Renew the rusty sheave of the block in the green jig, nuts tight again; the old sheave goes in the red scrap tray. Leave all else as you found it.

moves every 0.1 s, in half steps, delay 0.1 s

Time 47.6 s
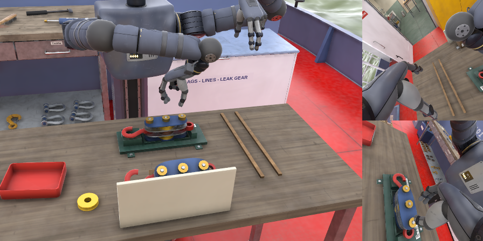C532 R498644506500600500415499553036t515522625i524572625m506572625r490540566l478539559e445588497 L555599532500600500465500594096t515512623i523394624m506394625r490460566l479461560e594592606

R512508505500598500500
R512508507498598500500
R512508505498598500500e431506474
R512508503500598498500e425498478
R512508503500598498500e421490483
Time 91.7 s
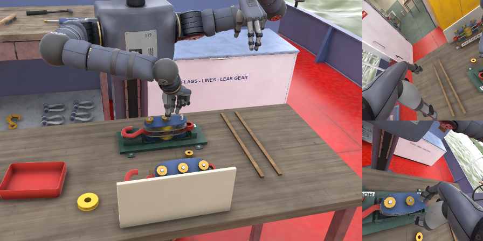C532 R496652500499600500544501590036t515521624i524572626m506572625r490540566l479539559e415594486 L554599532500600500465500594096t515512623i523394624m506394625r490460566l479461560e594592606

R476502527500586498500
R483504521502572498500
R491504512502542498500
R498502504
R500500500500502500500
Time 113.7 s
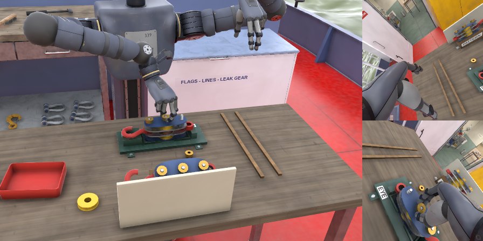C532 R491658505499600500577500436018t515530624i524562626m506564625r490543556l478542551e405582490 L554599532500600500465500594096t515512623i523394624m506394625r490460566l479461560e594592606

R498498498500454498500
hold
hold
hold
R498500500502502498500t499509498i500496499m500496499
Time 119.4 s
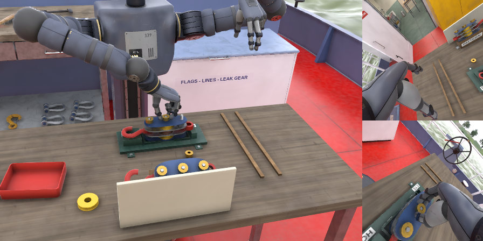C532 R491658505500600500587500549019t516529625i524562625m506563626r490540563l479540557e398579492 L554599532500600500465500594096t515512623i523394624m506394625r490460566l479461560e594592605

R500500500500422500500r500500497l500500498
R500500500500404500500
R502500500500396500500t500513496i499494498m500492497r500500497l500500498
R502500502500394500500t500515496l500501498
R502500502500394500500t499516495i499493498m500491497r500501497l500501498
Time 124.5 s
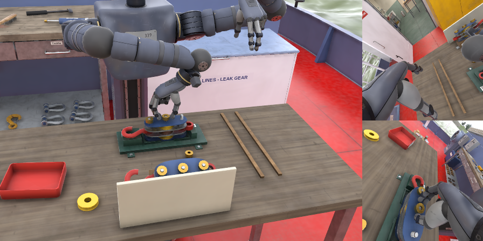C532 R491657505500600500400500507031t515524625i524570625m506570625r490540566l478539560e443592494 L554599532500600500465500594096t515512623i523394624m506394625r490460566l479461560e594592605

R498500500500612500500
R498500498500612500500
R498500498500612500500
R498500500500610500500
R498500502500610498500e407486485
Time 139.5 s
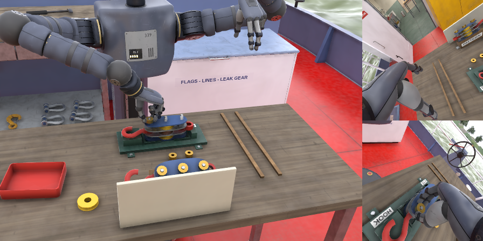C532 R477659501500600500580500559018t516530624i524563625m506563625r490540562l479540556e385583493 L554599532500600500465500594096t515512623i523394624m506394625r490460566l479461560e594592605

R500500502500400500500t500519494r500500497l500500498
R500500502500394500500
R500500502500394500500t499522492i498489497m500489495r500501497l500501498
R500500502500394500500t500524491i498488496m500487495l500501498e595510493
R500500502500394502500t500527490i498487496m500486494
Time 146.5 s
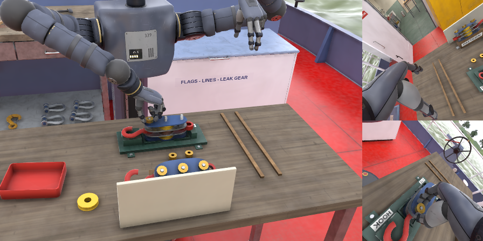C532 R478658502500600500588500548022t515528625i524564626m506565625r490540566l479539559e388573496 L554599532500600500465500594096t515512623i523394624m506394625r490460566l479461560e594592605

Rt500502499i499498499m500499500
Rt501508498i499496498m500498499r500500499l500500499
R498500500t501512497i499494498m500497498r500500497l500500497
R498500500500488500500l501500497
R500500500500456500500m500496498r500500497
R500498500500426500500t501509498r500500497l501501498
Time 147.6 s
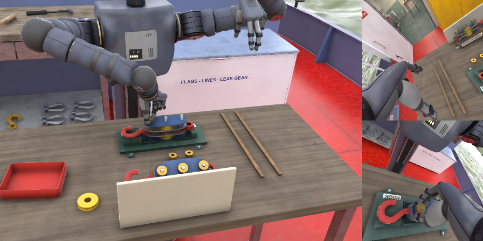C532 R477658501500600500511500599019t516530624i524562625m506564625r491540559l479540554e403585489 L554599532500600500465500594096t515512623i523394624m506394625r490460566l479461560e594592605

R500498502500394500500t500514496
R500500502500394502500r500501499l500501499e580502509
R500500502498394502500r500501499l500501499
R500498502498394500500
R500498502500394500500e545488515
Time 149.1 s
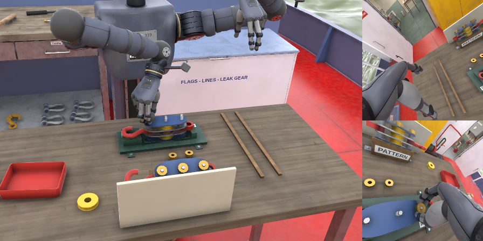C532 R478658501500600500468500405019t515530624i524562625m506564625r490542556l478541551e422579492 L554599532500600500465500594096t515512623i523394624m506394625r490460566l479461560e594592606

R498500500500394500500e398496496
R498500500502394498500
R498500500502394498500
R498500500500398498500
R498500500500406498500e405514517
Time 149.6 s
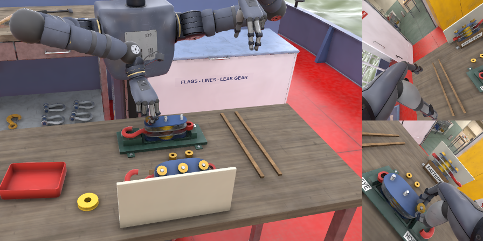C532 R478658502500600500561500420019t515530624i524562625m506564625r490542556l478541551e396580491 L554599532500600500465500594096t515512623i523394624m506394625r490460566l479461560e594592605

R498500500502414500500e436490524
R498498500502442500500
Rt498513496m500493497r499501500
R500500498502496498500
hold
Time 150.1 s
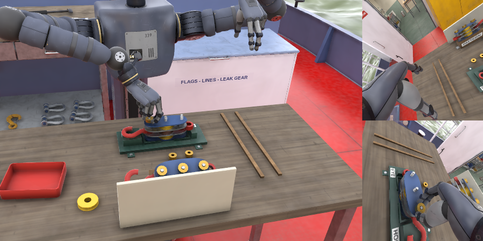C532 R477658502499600500592500461019t515530624i524562625m506564625r490543556l478541551e381581495 L554599532500600500465500594096t515512623i523394624m506394625r490460566l479461560e594592605

hold
R498500500500504500500t499511497i499494499m500494498
R498500500500506500500t500505499i500498499m500498499
R500500500500512500500t500499500i500501500m500501500
R500500500500522500500t500498500i500502500m500502500
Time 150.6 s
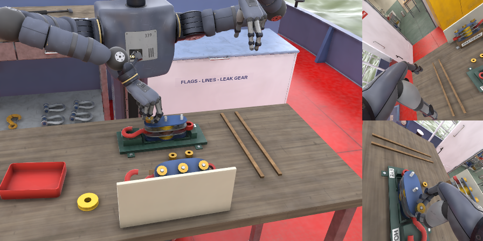C532 R477658502500600500591500458020t515529624i525562625m507565625r490543556l478541551e381581495 L554599532500600500465500594096t515512623i523394624m506394625r490460566l479461560e594592605

R498500500500548500500t500497500i500503500m500503500
R500500500500574500500t500496500i500504500m500503500e559488487
R502500500500594500500t500497500
R502498500500606500500i499502500m500501500e617474491
R502500500500612500500i499502500r500500503l500499504
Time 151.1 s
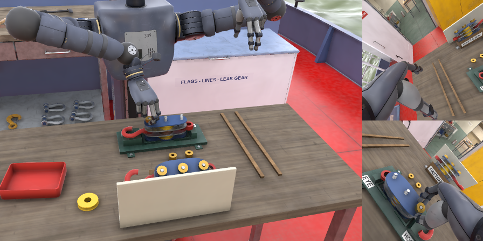C532 R477658502501600501551500414029t514525624i525567626m507569625r490543556l478541551e393579493 L554599532500600500465500594096t515512623i523394624m506394625r490460566l479461560e594592605

R500500500500614502500r500500504l500499503
R500500502500612502500r501496505l501498506e612498508
R500500502500612502500t501499500m500501500r500498505l501499504
R500500502500612502500r500500503l501499504
R500500500500612502500r500501503
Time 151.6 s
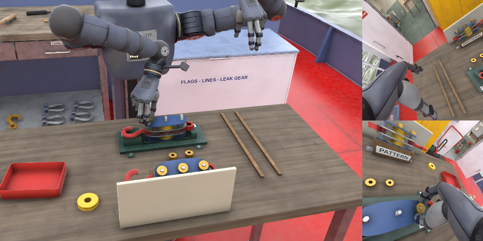C532 R477658502501600500452500412030t515524624i524569626m507569625r490540563l479539558e422577493 L554599532500600500465500594096t515512623i523394624m506394625r490460566l479461560e594592605

R500500500500612500500r500500502e542518504
R500502500500612500500l500500501
R500500500500612500500r500499501
R500500500500612500500
R498500500500610500500r500500501e485514489
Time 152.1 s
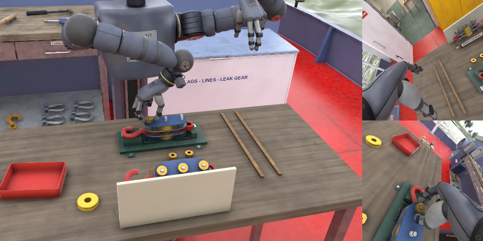C532 R478658502500600499400500497031t515524624i524569626m507570625r490540565l478539560e432583493 L554599532500600500465500594096t515512623i523394624m506394625r490460566l479461560e594592605

R498500500500610500500
R498500500500612498500
R498500500500612498500
R498500498500610500500e433500488
R498500500500610500500
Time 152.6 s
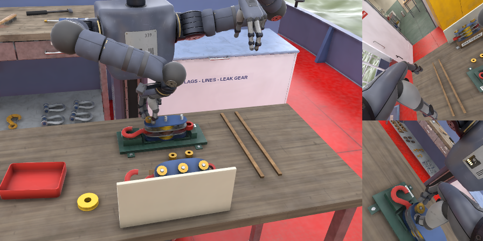C532 R477658502500600500446500584031t515524624i524569626m507570625r490540566l478539560e423587489 L554599532500600500465500594096t515512623i523394624m506394625r490460566l479461560e594592606

R500500500500612498500
R500500502500612498500e406484505
R498498500500610498500
R498498500500610500500
R498500502500612500500
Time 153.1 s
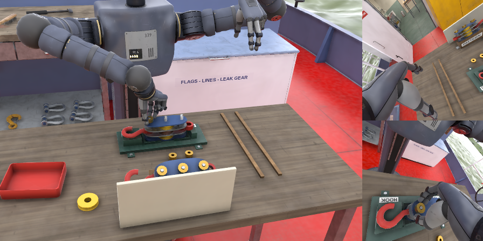C532 R478658501500600500545500589031t515524624i524569626m507570625r490540566l478539560e400583490 L554599532500600500465500594096t515512623i523394624m506394625r490460566l479461560e594592606

R498500502498604498500e446438541
R500498502498566498500
hold
hold
hold
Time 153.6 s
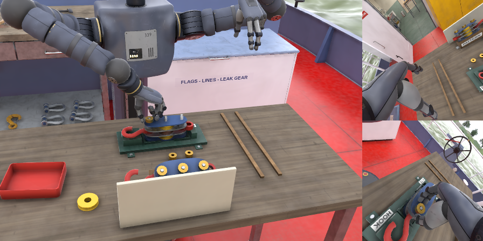C532 R478658502500600500588500548031t515524624i524569626m507570625r490540566l478539560e389572497 L554599532500600500465500594096t515512623i523394624m506394625r490460566l479461560e594592606

Rt500504500i500495500m500496500
Rm500495500
Rt500504500i500494500
Rt500504500i500494500m500495500
R500500500t500504500i500494500m500495500
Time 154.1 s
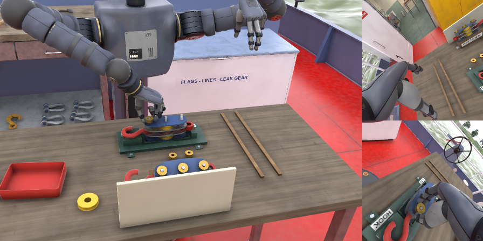C532 R477658502500600500588500548022t515527624i524564626m507565625r490540566l478539560e389572497 L554599532500600500465500594096t515512623i523394624m506394625r490460566l479461560e594592606

Rt499500500i500498499m499500500
Rt500505499i499496499m499498499r500500499l500500499
Rt501511497i499494498m500496498r500500497l501500497
R498500500500496500500t501515495i498492497m500494497
R500500500500468500500t501514496m500494497r500500497l501501497
R500500500500434500500t501514496i498491497m500492497r500500497l501500497
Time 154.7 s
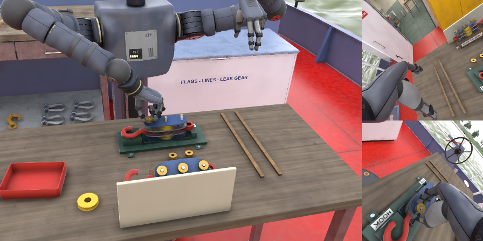C532 R477658502500600500586500552019t515530624i524562626m506564625r490540563l479539557e389573497 L554599532500600500465500594096t515512623i523394624m506394625r490460566l479461560e594592606

R500500500502410500500m500493498l500500498
R500500500502400500500i499491498r500500497l500500498
R500500500500396500500l500500498
R500500500500394500500r500501497l500501498
R500500500500394502500e592512495
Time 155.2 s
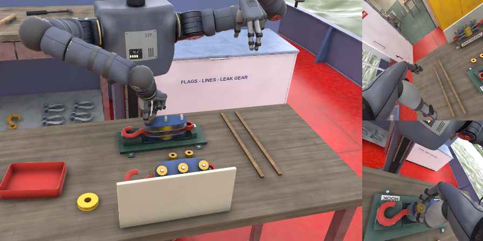C532 R477658502500600500517500599018t516529624i524561626m506563625r490540559l479540554e402585489 L554599532500600500465500594096t515512623i523394624m506394625r490460566l479461560e594592606

R500500500500394502500
R500500502498394500500r500501498l500501498
R500500502498394500500
R500500500500394500500e563492516
R500500500500394502500t499514496r499502499
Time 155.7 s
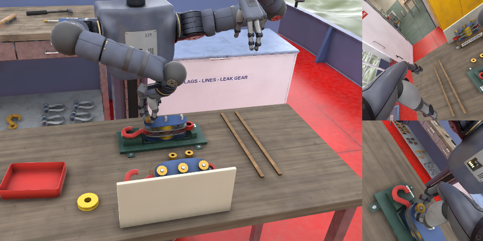C532 R477658501500600500428500569018t516529624i524561626m506563625r490542556l478541551e423587489 L554599532500600500465500594096t515512623i523394624m506394625r490460566l479461560e594592605

R500500502498394500500
R500500502498394500500
R500500502498394500500
R500500502498394500500e502478508
R500500502500394500500
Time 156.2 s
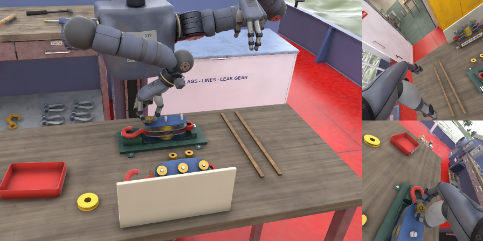C532 R478658501500600500402500479018t516529624i524561626m506563625r490543556l478541551e431584492 L554599532500600500465500594096t515512623i523394624m506394625r490460566l479461560e594592605

R498500502500394500500
R498500502500394498500e460472502
R498500502500392498500
R498500502500392500500
R498500502500394500500
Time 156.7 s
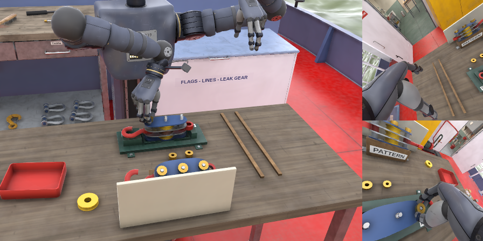C532 R478658501500600500463500407018t516529624i524561626m506563625r490543556l478541551e423578493 L554599532500600500465500594096t515512623i523394624m506394625r490460566l479461560e594592606

R498500502500394500500
R498500502500394498500e388506497
R498500502502394498500
R498500502502394500500
R496500500500402500500
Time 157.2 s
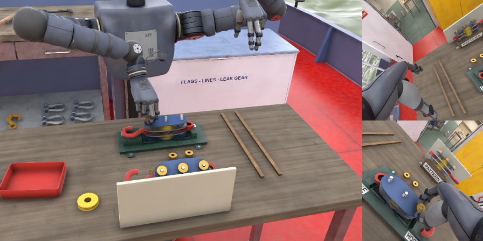C532 R478658502499600500556500417018t515529624i524561626m506563625r490543556l478541551e398579492 L554599532500600500465500594096t515512623i523394624m506394625r490460566l479461560e594592606

R496500502500410498500e423502522
R498500500502432498500
R498500500502466498500
hold
hold
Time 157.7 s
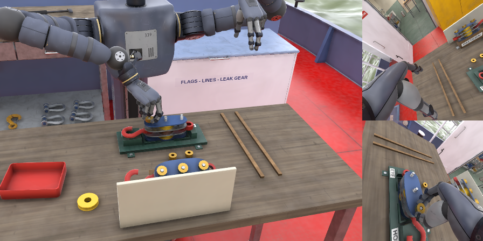C532 R478658502500600499592500461018t516529624i524561626m506563625r490543556l478541551e381581495 L554599532500600500465500594096t515512623i523394624m506394625r490460566l479461560e594592606

hold
R498500500502504500500t499507499i499496499m500497499
R498500500500506500500t501500500i500499500m500499500
R498500500500512500500t500498500i500501500m500501500
R498500500500524500500t500497500i500503500m500503500
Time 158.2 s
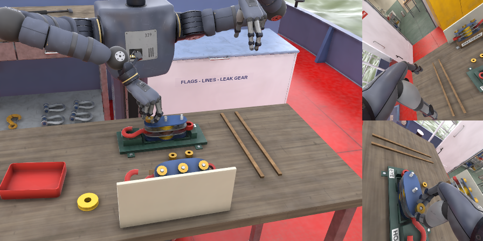C532 R478658502500600500591500458021t516528624i524562626m507564626r490543556l478541551e381581495 L554599532500600500465500594096t515512623i523394624m506394625r490460566l479461560e594592606

R498502500500548500500t500497500i500504500m500504500e532492494
R500500500500574500500t500496500i499508500m500505500r500499502l500499501
R502498500500594500500t500498500i499507499m500503500r501496503l501497503
R502498500500606500500i499504499r500499505l501498505e617476491
R502500502500612500500i500500499r500499504
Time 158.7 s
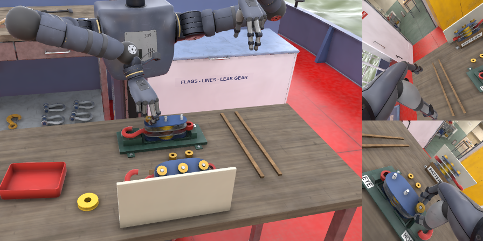C532 R477658501500600500551500414032t516524624i523571626m507570626r490541558l478539553e393579493 L554599532500600500465500594096t515512623i523394624m506394625r490460566l479461560e594592605

R502500502500614500500i500498500r500501505
R500502502500612502500l500501503e610498508
R500500500500612502500r500500503
R500500500500612502500r500500502l500500502
R500500502502612500500l500500502
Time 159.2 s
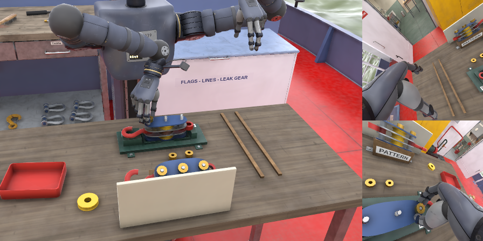C532 R477658501500600500452500412031t516524624i523570626m507570626r490541564l478540558e422577493 L554599532500600500465500594096t515512623i523394624m506394625r490460566l479461560e594592605

R500500502500612500500r500499501e542518502
R500502500500612500500r500499501l501500501
R500500500500612500500
R500500500500612500500e498518492
R498500498500612500500
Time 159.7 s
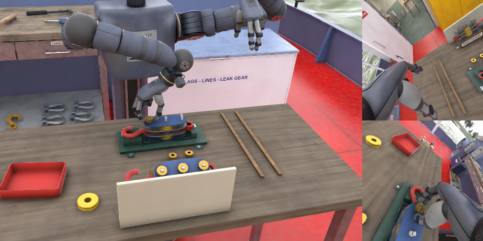C532 R478658502500600500400500497031t516524624i523569626m507570626r490540566l479539560e431583493 L554599532500600500465500594096t515512623i523394624m506394625r490460566l479461560e594592605

R498502500500610500500
R498500500500610500500
R498500500500612498500e445502487
R498500500500612498500
R498498500500610500500
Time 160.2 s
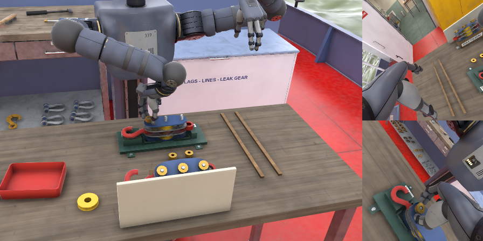C532 R478658502500600500447500585031t516524624i523569626m507570626r490540566l479539560e423586490 L554599532500600500465500594096t515512623i523394624m506394625r490460566l479461560e594592606

R500498500500610500500
R500500500500612498500
R498500500500612498500e405474515
R498500502500610498500
R498498502498610500500
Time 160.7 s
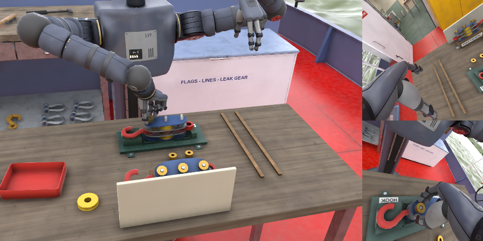C532 R478658501499600500545500589031t516524624i523569626m507570626r490540566l479539560e401583490 L554599532500600500465500594096t515512623i523394624m506394625r490460566l479461560e594592605

R500498502500604500500
R500498502500566498500
hold
hold
R500500498500500500500
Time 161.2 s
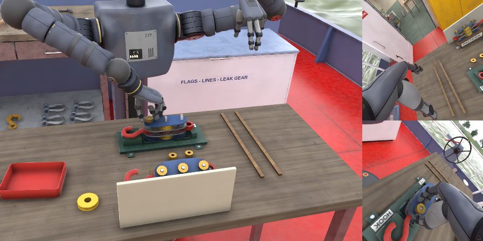C532 R477658502500600500588500548031t516524624i523569626m507570626r490540566l479539560e389572497 L554599532500600500465500594096t515512623i523394624m506394625r490460566l479461560e594592605

hold
hold
hold
hold
Rt499505500i500495500m500494500
hold
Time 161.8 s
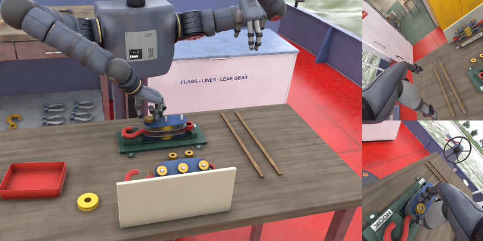C532 R477658502500600500588500548031t516524624i523569626m507570626r490540566l479539560e389572497 L554599532500600500465500594096t515512623i523394624m506394625r490460566l479461560e594592605

Rt500505500i500494500m500494500
Rt500499500i500494500m500494500
Rt500499500i500494500m500499500
Rt500505499i500498499m500497498
Rt501512497i499497498m499496497r500500498l500500498
